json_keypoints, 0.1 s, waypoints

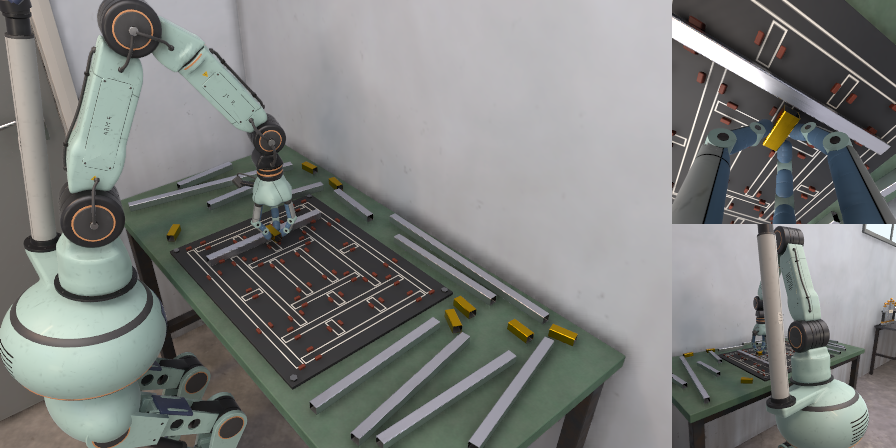R 335 -82 48, 0 0 -100, 100 0 0, 19, tips 0 -23 148, 12 8 147, -12 8 147. Base. Camera -239 -1112 844, 49 67 -56, 79 -61 -3
{"arm": {"points": [335.1, -82.3, 168.1, 316.1, -82.1, 48.0, 354.7, -82.0, 48.1], "thumb": [0.0, -23.0, 148.1], "index": [11.8, 8.3, 146.7], "middle": [-12.1, 8.1, 146.7]}, "base": [0.0, 0.0, 0.000]}

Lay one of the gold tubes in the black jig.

{"arm": {"points": [334.6, -82.9, 166.5, 324.0, -83.5, 46.4, 347.7, -83.5, 46.6], "thumb": [0.0, -13.2, 144.6], "index": [9.1, 2.2, 144.6], "middle": [-10.8, 2.3, 144.9]}, "base": [0.2, 0.0, 0.000]}
